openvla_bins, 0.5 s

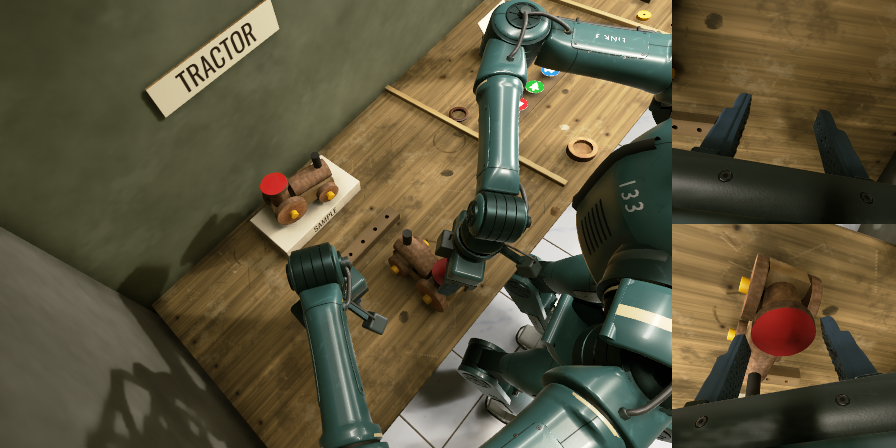R 198 81 737, -6 43 90, -26 86 -43, 65. L 6 158 709, 15 48 87, -75 63 -22, 58. Base. Camera 827, -16 -48 -86

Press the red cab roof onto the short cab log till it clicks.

122 116 108 116 165 109 151 128 128 128 128 128 128 135 128 128 128
